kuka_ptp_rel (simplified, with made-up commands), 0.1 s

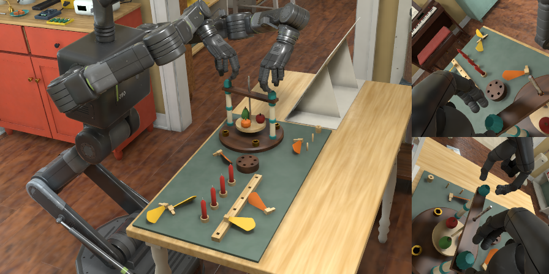R joints 122 -20 -88 84 83 -106 119, 367 190 226, 0 0 -100, 95 -32 0, 33, tips 15 23 124, 24 71 125, 7 71 125, -10 40 66, -22 39 60. L joints 99 34 -70 67 118 -96 -64, 539 157 226, 0 0 -100, 26 97 0, 33, tips 15 -23 124, 24 -71 125, 6 -71 125, -10 -40 66, -21 -39 59. Torso joints 211. Base. Camera 1084 -1247 955, -42 74 -52, 89 45 -8

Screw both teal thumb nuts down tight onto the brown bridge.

R: PTP_REL {A1 0.65, A2 0.33, A3 0.14, A4 0.19, A5 0.33, A6 0.22, A7 -0.28}
R: GRIP(30.5)
R: SET_thumb({thumb_x 0.0, thumb_y 1.7, thumb_z -0.2})
R: SET_index({index_x 0.0, index_y -3.6, index_z 0.0})
R: SET_middle({middle_x 0.0, middle_y -2.4, middle_z 0.0})
L: PTP_REL {A1 -0.02, A2 0.55, A3 -0.01, A4 0.92, A5 -0.16, A6 0.95, A7 1.55}
L: GRIP(34.1)
L: SET_thumb({thumb_x -0.1, thumb_y 1.3, thumb_z 0.0})
L: SET_middle({middle_x 0.0, middle_y -0.9, middle_z 0.0})
